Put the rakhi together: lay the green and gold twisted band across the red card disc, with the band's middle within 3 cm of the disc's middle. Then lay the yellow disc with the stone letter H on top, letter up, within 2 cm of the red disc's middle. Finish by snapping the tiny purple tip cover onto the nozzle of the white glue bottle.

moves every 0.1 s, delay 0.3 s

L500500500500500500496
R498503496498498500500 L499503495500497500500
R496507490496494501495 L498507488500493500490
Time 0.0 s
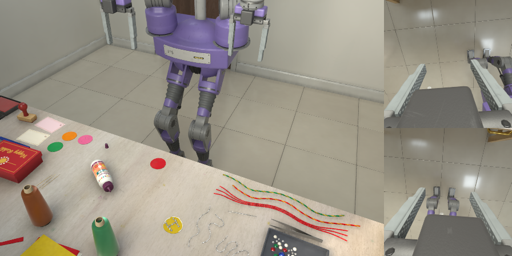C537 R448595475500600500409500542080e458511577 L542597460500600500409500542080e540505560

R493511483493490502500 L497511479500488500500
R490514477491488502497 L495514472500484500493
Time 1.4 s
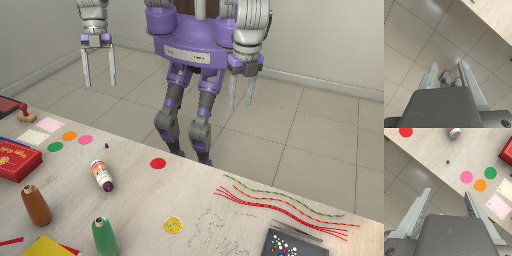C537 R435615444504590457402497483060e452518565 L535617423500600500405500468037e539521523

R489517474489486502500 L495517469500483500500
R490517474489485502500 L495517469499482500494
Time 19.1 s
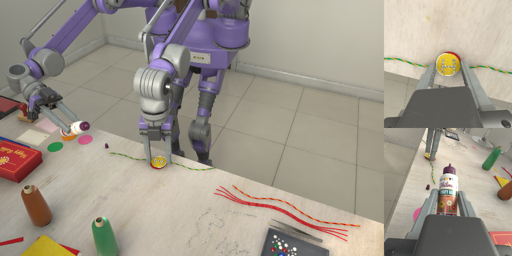C537 R420634420576535446451477416035e422576537 L480650404500600500400500504044e516561497

L500498500
L500491500
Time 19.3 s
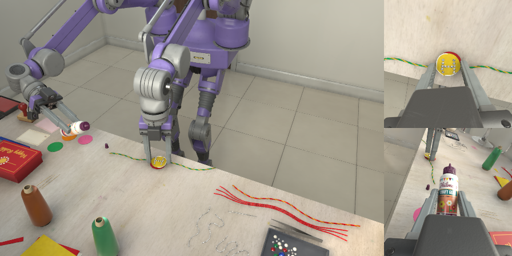C537 R420634420576535446451477416035e422576537 L480650404500600500400500504044e516561497

L499482501499500501497
L491476504497503501500
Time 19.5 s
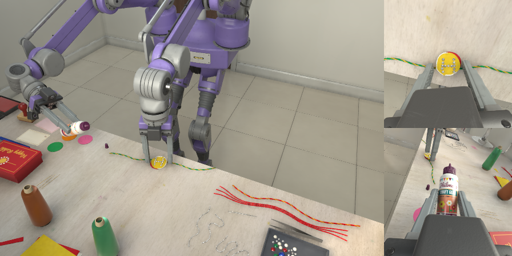C537 R420634420576536446451477416035e422576537 L480650404500600500400500504052e516561497

L482475508495507502495
L474482512492511502500
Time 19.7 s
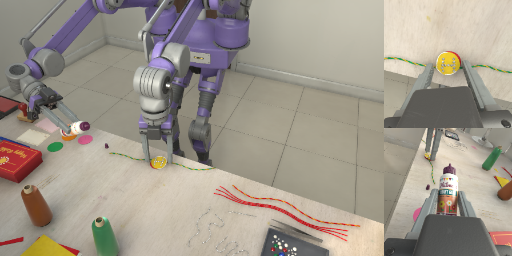C537 R420634420576536446451477416035e422576537 L480649404500600500400500504052e516560498

L469490513490513503495
L466493514489513504500
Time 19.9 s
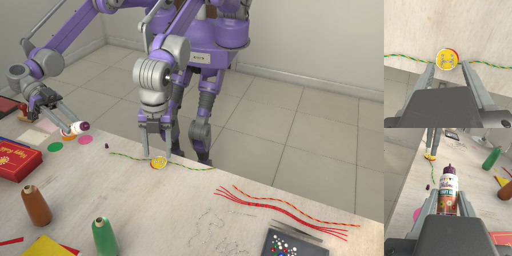C537 R420634420576536446451477416035e422576537 L478643404499600498400499506049e516556500

L465494514489513504494
L465494515489514503500
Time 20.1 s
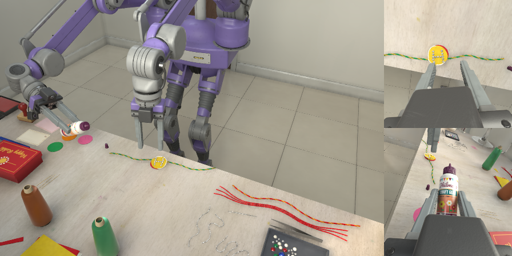C537 R420634420576535446451477416035e422576537 L473639407497600492401498514044e514549503

L466494515490514503495
L466494514490514503500
